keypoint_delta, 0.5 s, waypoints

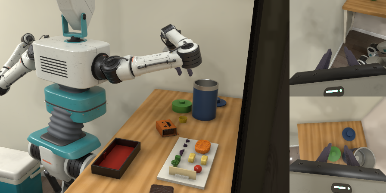R 207 513 1614, 37 87 33, 80 -12 -58, 52. L -484 573 1861, 65 74 17, 25 0 -97, 52. Base. Camera 707, 0 37 93, 100 0 0

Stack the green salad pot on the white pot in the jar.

R477613467534468537516485515 L500500500 B500500500
